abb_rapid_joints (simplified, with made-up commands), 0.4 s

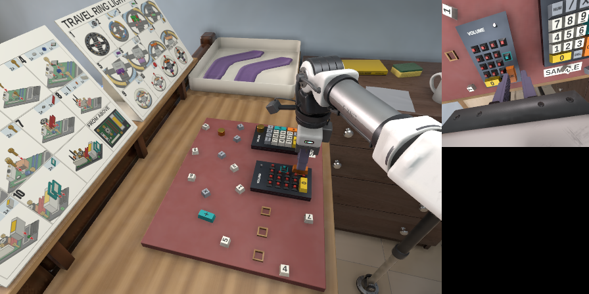R joints -71 110 77 134 68 85 -66, 566 -5 936, 0 1 -100, 2 -100 -1, 24. Torso joints 569. Camera 606 467 1387, 25 -70 -67, -96 -28 -6
MoveAbsJ [-70.6,109.6,77.4,134.4,67.6,85.3,-66.0], v10, fine, tool0;
g_MoveTo 23.7;
Set_torso [568.9];

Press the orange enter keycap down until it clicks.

MoveAbsJ [-68.9,109.2,80.2,135.0,69.7,83.5,-67.6], v30, fine, tool0;
